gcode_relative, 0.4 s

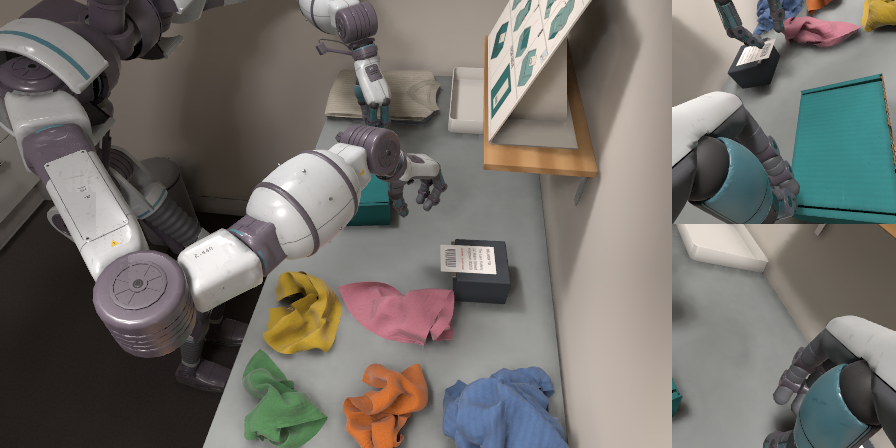R 719 -64 963, 2 3 -100, 74 68 4, 30, tips 22 33 153, 30 83 154, 6 83 154. L 579 225 958, -6 7 -100, -64 76 9, 0, tips 21 -51 152, 29 -64 154, 6 -61 153. Base. Camera 774 -872 1728, -19 68 -71, 98 21 -7

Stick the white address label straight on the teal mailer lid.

T1 G91 G1 X4.7 Y-23.0 Z3.7 A1.0 B-4.0 C-13.1 S29.8
T2 M100 (thumb) -1.3 14.9 5.5
T2 M100 (index) 1.4 -10.3 4.7
T2 M100 (middle) -0.3 -4.1 2.6
